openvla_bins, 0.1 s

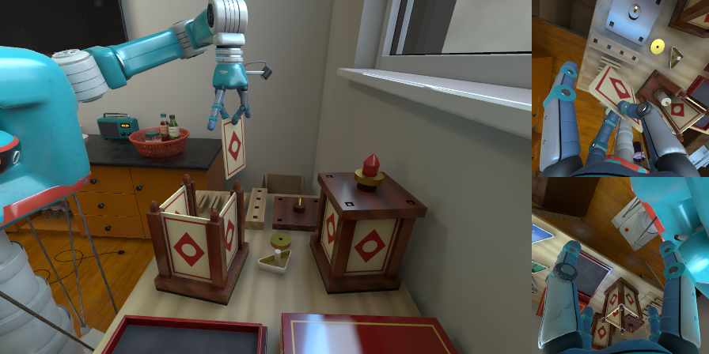R -377 -41 263, -3 90 43, 25 -41 88, 126, tips 0 -73 123, 72 0 123, 0 72 123, -72 0 123. L -81 -138 612, -1 90 43, 90 19 -38, 0, tips 0 4 122, 76 0 122, 0 -6 122, -86 0 117. Base. Camera 427, 2 -90 -43

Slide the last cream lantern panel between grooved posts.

128 128 128 128 128 128 255 128 128 128 128 128 128 128 128 128 128 128 128 126 126 120 128 140 134 0 128 128 128 128 128 128 128 128 128 128 128 128 128 128 128
